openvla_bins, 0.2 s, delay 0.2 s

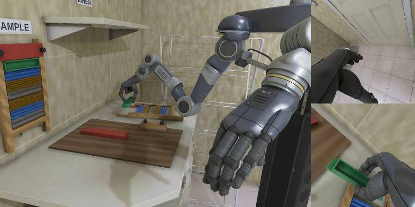R -140 -17 1205, -3 96 28, -99 -7 12, 27, tips 15 24 124, 24 66 125, 6 66 125, -10 42 56, -22 42 51. L 134 107 380, -3 96 28, 85 -12 51, 96, tips 15 12 123, 21 -106 124, 4 -106 125, -13 -107 122, -28 -104 102. Base. Camera 426, 4 -96 -28

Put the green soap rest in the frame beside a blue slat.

121 131 161 128 128 128 33 128 128 128 128 128 128 128 128 128 128 128 128 128 128 128 128 128 128 128 128 128 255 128 128 128 128 128 128 128 128 128 128 128 128 128 128 128 128 128 128
